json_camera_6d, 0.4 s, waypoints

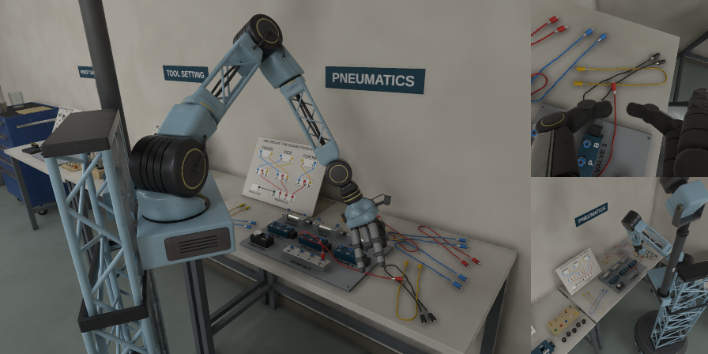R 364 224 1225, 50 86 4, -47 31 -83, 21, tips 0 -23 158, 30 121 161, 0 21 160, -30 125 157. Camera 795, -6 -93 -37
{"arm": {"position": [0.364, 0.224, 1.225], "rotation": [0.728, -0.399, -0.557, -0.467, 0.307, -0.829], "gripper": 0.021, "thumb": [0.000, -0.023, 0.158], "index": [0.030, 0.121, 0.161], "middle": [0.000, 0.021, 0.160], "ring": [-0.030, 0.125, 0.157]}}

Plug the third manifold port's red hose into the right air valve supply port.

{"arm": {"position": [0.369, 0.263, 1.240], "rotation": [0.752, -0.510, -0.418, -0.340, 0.243, -0.909], "gripper": 0.021, "thumb": [0.000, -0.023, 0.158], "index": [0.030, 0.125, 0.156], "middle": [0.000, 0.021, 0.160], "ring": [-0.030, 0.124, 0.158]}}
